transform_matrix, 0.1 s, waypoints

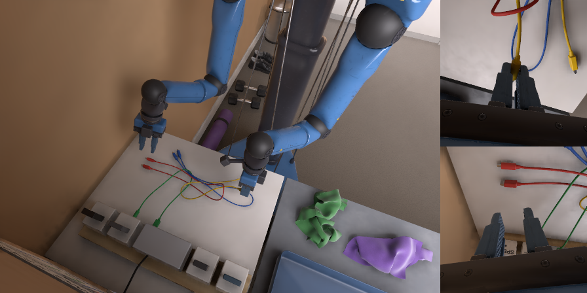R 494 -295 883, 34 -6 -94, -34 92 -18, 30. L 448 74 844, 16 1 -99, -97 -16 -16, 11. Base. Camera 841 174 1656, -51 -27 -82, -50 86 3
right matrix: -0.880 -0.336 0.336 0.494 -0.377 0.924 -0.064 -0.295 -0.289 -0.183 -0.940 0.883; gripper: 0.030
left matrix: 0.162 -0.973 0.163 0.448 -0.987 -0.163 0.008 0.074 0.019 -0.162 -0.987 0.844; gripper: 0.011
base: 0.000 0.000 0.000

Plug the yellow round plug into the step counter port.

right matrix: -0.884 -0.325 0.338 0.494 -0.366 0.928 -0.065 -0.295 -0.292 -0.181 -0.939 0.884
left matrix: -0.117 -0.983 0.143 0.477 -0.992 0.122 0.025 0.073 -0.042 -0.139 -0.989 0.844; gripper: 0.000
base: 0.000 0.000 0.001
